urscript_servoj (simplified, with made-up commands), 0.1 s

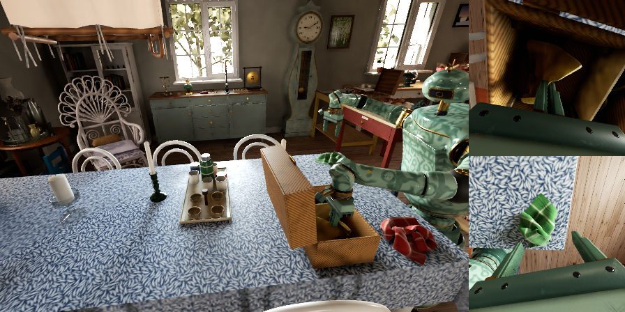R joints 118 61 -86 109 145 -127 63, 499 -307 192, 1 -1 -100, 52 -86 1, 90. L joints 112 51 -97 65 129 -108 65, 627 422 110, 1 0 -100, 28 -96 0, 2. Torso joints 182. Base. Camera 857 1073 683, 16 -88 -44, -99 -17 -3
right: servoj([2.0608, 1.0636, -1.4979, 1.9037, 2.5339, -2.2247, 1.1076])
right: rq_move(47)
left: servoj([1.9604, 0.8869, -1.6911, 1.1417, 2.2533, -1.8901, 1.1372])
left: rq_move(249)
set_torso([0.182])
set_base([0.000, 0.000, 0.0000])

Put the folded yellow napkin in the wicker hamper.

left: servoj([1.9424, 0.8743, -1.6897, 1.1457, 2.2368, -1.8647, 1.1407])
left: rq_move(255)
